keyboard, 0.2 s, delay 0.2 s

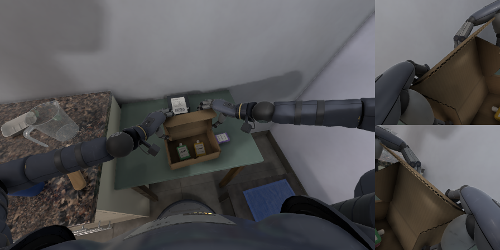R 78 495 365, -51 86 6, -69 -45 57, 70, tips 14 4 124, 21 90 126, 4 89 125, -13 90 122, -28 92 108. L -70 495 325, 41 86 30, -31 44 -84, 71, tips 14 -4 124, 21 -90 125, 4 -89 125, -13 -89 121, -27 -92 108. Base. Head -6 56. Camera 669, 0 83 56, 100 0 0

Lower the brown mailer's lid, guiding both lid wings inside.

R> a1 f7 s8 i1 q5 j2 x1 L> d4 f7 s7 i2 e5 l1 x2 thumb 1 -1 0
